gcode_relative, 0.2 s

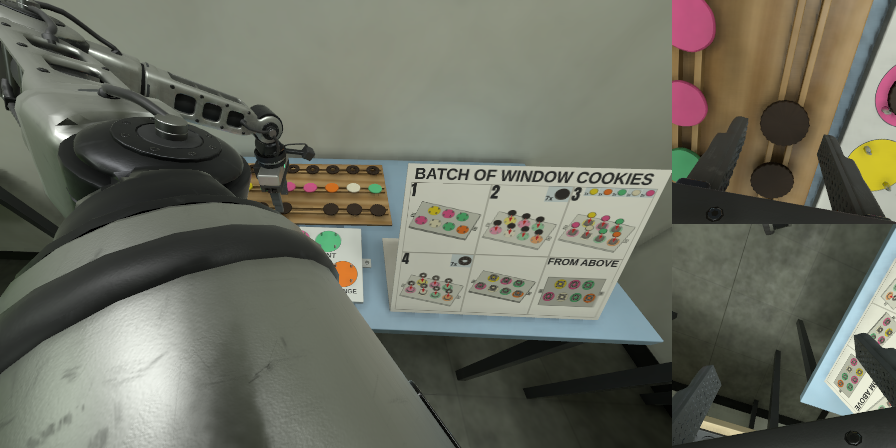R 305 -152 400, 0 0 -100, 0 100 0, 110. L 210 532 53, 0 0 -100, -58 -82 0, 58. Base. Head 57 50. Camera 82 65 498, 35 54 -77, 84 -54 0

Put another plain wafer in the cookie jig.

T2 G91 G1 X0.1 Y0.1 Z-10.1
